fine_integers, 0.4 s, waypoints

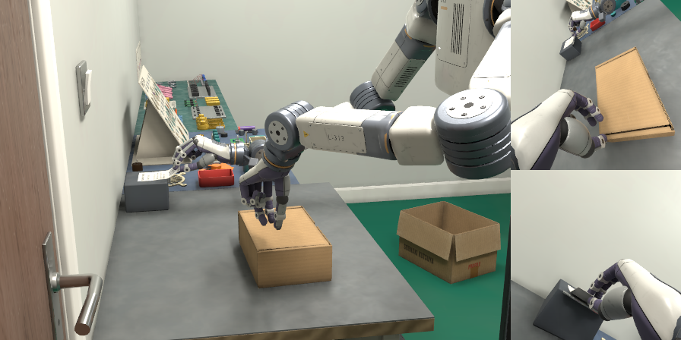R 698 -380 97, 84 2 -55, 55 1 84, 0, tips 15 42 123, 23 53 125, 6 53 124, -10 40 58, -22 40 53. L 512 133 134, -2 5 -100, -42 91 5, 20, tips 15 -29 125, 23 -64 125, 6 -65 126, -10 -40 66, -22 -39 60. Base. Camera 644 1303 582, -8 -95 -28, -100 9 -2
69821,-38043,9703,16048,16471,8915,0,1504,4195,12347,2290,5327,12487,648,5334,12433,-992,4035,5824,-2164,4032,5260,51209,13342,13410,6665,-30565,-829,2042,1477,-2916,12460,2347,-6447,12545,593,-6469,12556,-984,-4024,6603,-2156,-3906,5952,0,0,0

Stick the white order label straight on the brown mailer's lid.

67258,-37119,16849,16015,16475,8929,0,1604,4921,12091,2267,4851,12293,602,4883,12210,-994,4122,5671,-2157,4118,5161,51058,13349,13515,6671,-30584,-828,2089,1496,-2868,12471,2348,-6494,12586,591,-6488,12563,-990,-4013,6663,-2065,-3912,6007,1,-7,-2
